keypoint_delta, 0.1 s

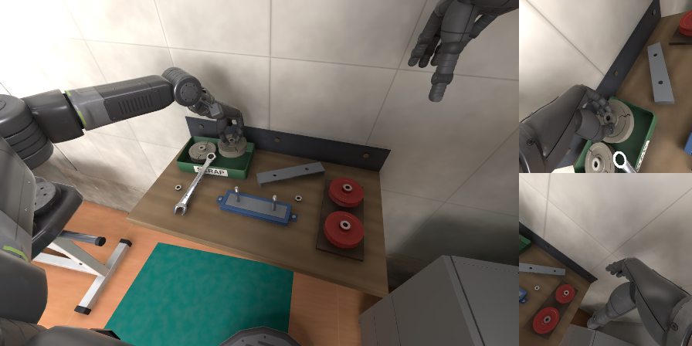R 249 152 341, 0 100 0, 24 0 97, 96, tips 15 -12 123, 21 106 124, 4 106 125, -13 107 122, -28 104 102. L -93 430 545, 0 100 -1, -73 -1 -68, 19, tips 15 -29 124, 23 -63 125, 7 -63 125, -10 -42 56, -22 -42 51. Base. Head 14 46. Camera 1416, -1 73 68, 100 2 0

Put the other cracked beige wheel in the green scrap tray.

R500500500 L500504500511500510490500490t501488497i499505498m500505497r500501500l501501501 B500500500
